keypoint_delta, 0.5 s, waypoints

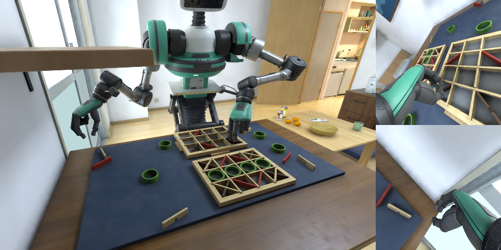R -381 309 632, -6 100 -5, -81 -8 -59, 19, tips 15 30 124, 24 64 125, 6 64 126, -10 40 66, -21 40 59. L 179 336 649, -1 100 -8, 43 8 90, 9, tips 14 -35 124, 24 -58 125, 5 -59 125, -10 -42 56, -22 -41 51. Base. Camera 384, 0 40 92, 100 1 0

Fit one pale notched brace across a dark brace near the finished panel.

R500500500504501503496500498t500500500i500500500m500500499r500500500l500500500 L553476468506501508485500499t501505500i500495500m501495500r500502506l501502507
